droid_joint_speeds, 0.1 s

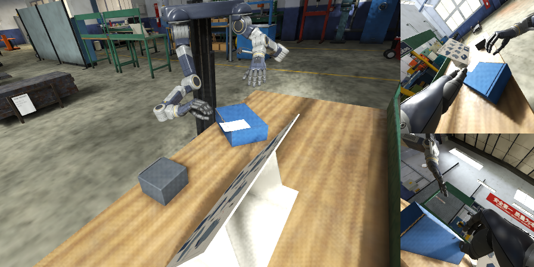R joints 14 34 48 51 -107 100 73, 571 -282 95, 64 62 -46, 26 39 89, 22, tips 15 28 124, 21 65 125, 4 65 125, -12 66 121, -27 68 109. L joints 32 57 -75 102 43 -64 21, 515 1 155, 14 -12 -98, -75 63 -19, 30, tips 55 -104 74, 27 -143 97, 4 -153 102, -18 -145 98, -40 -121 88. Torso joints 576. Base. Camera 1343 -624 521, -79 30 -53, 40 91 -8

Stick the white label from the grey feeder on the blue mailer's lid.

[-0.01, -0.01, 0.00, 0.02, 0.01, 0.01, 0.01, 0.77, 0.000, 0.000, 0.000, 0.000, 0.000, 0.000, 0.000, 0.000, 0.000, 0.000, 0.000, 0.000, 0.000, 0.000, 0.000, 0.00, 0.00, 0.00, 0.02, -0.01, -0.01, 0.01, 0.69, 0.000, 0.000, 0.000, 0.000, 0.000, 0.000, 0.000, 0.000, 0.000, 0.000, 0.000, 0.000, 0.000, 0.000, 0.000, 0.000, -0.034, -0.155, 0.22]
